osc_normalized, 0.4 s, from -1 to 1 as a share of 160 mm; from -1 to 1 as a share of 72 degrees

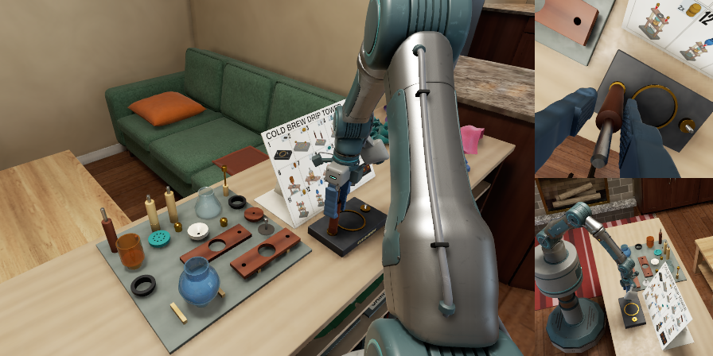R 529 -297 119, 0 1 -100, 41 -91 -1, 34. Base. Camera -33 223 713, 73 -39 -56, -47 -88 0

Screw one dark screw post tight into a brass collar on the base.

[0.046, 0.066, -0.001, -0.003, -0.012, 0.685, 0.25, 0.000, 0.000, 0.000]
